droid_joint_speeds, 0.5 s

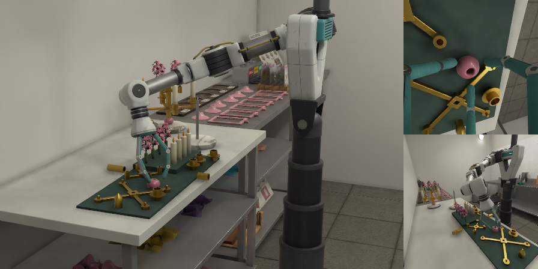R joints 69 -15 -93 38 -84 78 81, 446 285 46, -30 17 -94, -81 47 35, 53, tips 0 -33 199, 29 16 200, -28 16 200. Torso joints 484. Base. Camera -474 2030 728, 38 -89 -26, -92 -39 0

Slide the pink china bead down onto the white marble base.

[-0.02, -0.01, -0.01, -0.04, 0.00, -0.02, -0.03, 0.87, 0.000, 0.017, 0.000, -0.016, -0.009, 0.000, 0.016, -0.009, 0.000, 0.000, 0.000, 0.000, 0.000]
